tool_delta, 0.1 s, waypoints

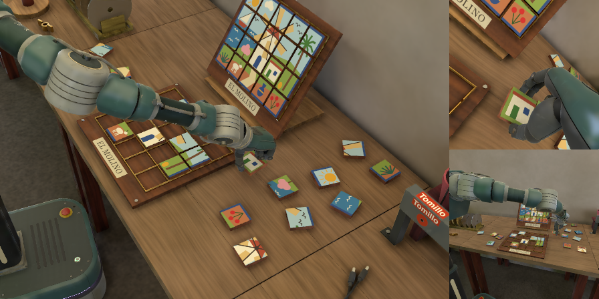R 75 969 927, 0 100 2, 77 -1 63, 53, tips 15 12 125, 23 80 125, 6 80 125, -10 40 61, -21 39 55. Base. Camera 1848, 0 71 71, 100 -1 0

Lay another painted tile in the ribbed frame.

R537428490500500499486t501513499i500492499m500494499r500501496l500500498 B500500500
